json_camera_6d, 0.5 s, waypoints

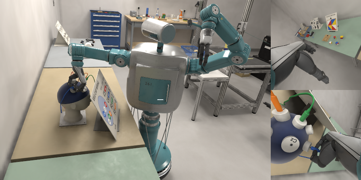R -352 0 1155, -64 76 12, 77 64 3, 0, tips 18 36 105, 19 56 107, 7 44 64. L 306 -147 980, -8 89 45, 14 -44 89, 96, tips 15 12 123, 21 -106 124, 4 -106 125. Base. Camera 793, 8 -89 -45
{"right": {"position": [-0.352, 0.000, 1.155], "rotation": [0.055, -0.116, 0.992, 0.765, 0.643, 0.032], "gripper": 0.000, "thumb": [0.018, 0.036, 0.105], "index": [0.019, 0.056, 0.107], "middle": [0.007, 0.044, 0.064]}, "left": {"position": [0.306, -0.147, 0.980], "rotation": [-0.986, -0.139, 0.090, 0.142, -0.435, 0.889], "gripper": 0.096, "thumb": [0.015, 0.012, 0.123], "index": [0.021, -0.106, 0.124], "middle": [0.004, -0.106, 0.125]}, "base": [0.000, 0.000, 0.000]}

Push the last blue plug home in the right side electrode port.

{"right": {"position": [-0.355, 0.000, 1.161], "rotation": [0.077, -0.092, 0.993, 0.780, 0.625, -0.003], "gripper": 0.000, "thumb": [0.020, 0.050, 0.097], "index": [0.022, 0.042, 0.099], "middle": [0.007, 0.044, 0.063]}, "left": {"position": [0.306, -0.147, 0.980], "rotation": [-0.986, -0.139, 0.090, 0.142, -0.435, 0.889], "gripper": 0.096, "thumb": [0.015, 0.012, 0.123], "index": [0.021, -0.106, 0.124], "middle": [0.004, -0.106, 0.125]}, "base": [0.000, 0.000, 0.000]}
